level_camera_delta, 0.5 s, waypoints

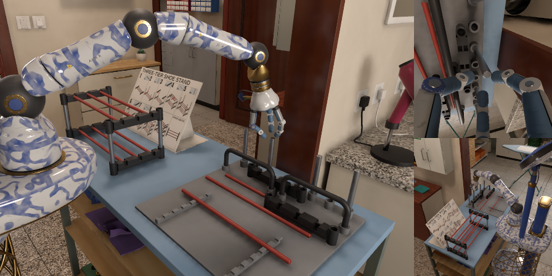R 211 382 943, 28 96 5, 93 -29 21, 30, tips 0 -23 147, 20 11 147, -20 11 147. Base. Camera 1366, 1 40 92, 100 -2 0

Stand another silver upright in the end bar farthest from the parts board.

R509538509501500498499t500501500i500500500m500500500 B500500500
